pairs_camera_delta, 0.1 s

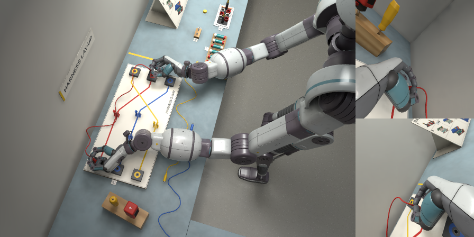R -137 -234 1660, -92 39 8, -28 -78 57, 0, tips 23 48 134, 28 66 137, 9 56 79. L -390 173 1469, -95 -11 29, 19 -95 25, 0, tips 24 -47 133, 31 -65 136, 9 -55 79. Base. Camera 1495, 4 -41 -91

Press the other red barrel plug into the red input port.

R: position x=+1 y=-1 z=+3 rotation rx=+0.2 ry=+0.2 rz=-0.1 thumb thumb_x=+4 thumb_y=+19 thumb_z=-11 index index_x=+3 index_y=-18 index_z=-13 middle middle_x=+0 middle_y=+0 middle_z=+0 | L: position x=+1 y=+3 z=+3 thumb thumb_x=+2 thumb_y=-8 thumb_z=-4 index index_x=-1 index_y=+8 index_z=-5 middle middle_x=+0 middle_y=+0 middle_z=+1 | base forward=+0 left=+0 turn_left=+0.0
